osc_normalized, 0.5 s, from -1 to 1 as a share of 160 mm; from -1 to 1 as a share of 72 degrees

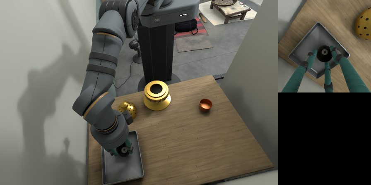R 694 -264 37, 7 -2 -100, -100 -3 -6, 50. Base. Camera 857 -139 597, -59 -5 -81, 11 98 -14

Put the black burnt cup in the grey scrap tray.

[-0.001, 0.001, -0.004, 0.000, 0.000, 0.000, 0.02, 0.000, 0.000, 0.000]
